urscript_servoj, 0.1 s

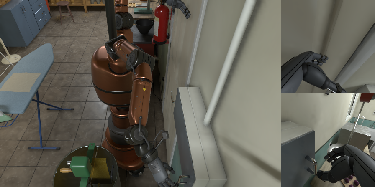R joints 55 51 -49 60 -79 -46 142, 285 -827 1372, 64 6 -76, 9 -100 0, 33, tips 13 16 104, 18 62 105, 3 63 105, -10 63 102. L joints -38 -5 5 127 -59 17 130, 372 -72 1671, 18 -85 -49, -93 -30 18, 81, tips 13 10 103, 18 -89 104, 3 -89 105, -11 -90 102. Torso joints 537. Camera 170 -1133 2089, -1 72 -69, 100 1 0
servoj([0.9675, 0.8884, -0.8529, 1.0481, -1.3735, -0.7970, 2.4745]) # right
rq_move(149) # right
set_thumb([0.013, 0.016, 0.104]) # right
set_index([0.018, 0.062, 0.105]) # right
set_middle([0.003, 0.063, 0.105]) # right
set_ring([-0.010, 0.063, 0.102]) # right
servoj([-0.6553, -0.0801, 0.0861, 2.2195, -1.0258, 0.3027, 2.2632]) # left
rq_move(0) # left
set_thumb([0.013, 0.010, 0.103]) # left
set_index([0.018, -0.089, 0.104]) # left
set_middle([0.003, -0.089, 0.105]) # left
set_ring([-0.011, -0.090, 0.102]) # left
set_torso([0.537])

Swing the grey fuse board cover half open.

servoj([0.9447, 0.9247, -0.8308, 1.0486, -1.3355, -0.7493, 2.4435]) # right
rq_move(174) # right
set_thumb([0.013, 0.020, 0.104]) # right
set_index([0.018, 0.057, 0.105]) # right
set_middle([0.003, 0.059, 0.105]) # right
set_ring([-0.010, 0.058, 0.102]) # right
servoj([-0.6559, -0.0804, 0.0874, 2.2198, -1.0273, 0.3039, 2.2656]) # left
